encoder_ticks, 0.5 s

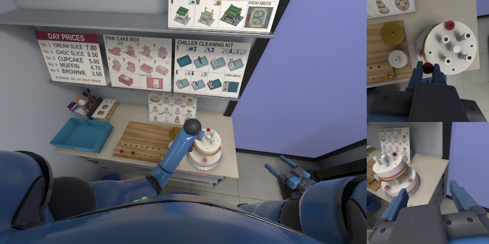R joints 78 -1 107 70 -111 -80, 332 -464 292, 81 42 -41, 46 -89 1, 94. L joints -37 12 116 -5 -107 11, 458 -45 294, 32 -13 -94, -39 -92 -1, 24. Torso joints 845. Base. Camera 102 5 940, 58 4 -82, 7 -100 0
2940,2042,3270,2847,790,1133,94,1627,2180,3363,1989,825,2177,24,845,0,0,2048

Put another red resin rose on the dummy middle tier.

2941,2042,3269,2847,790,1133,94,1523,2357,3205,1978,804,2204,0,845,0,0,2048
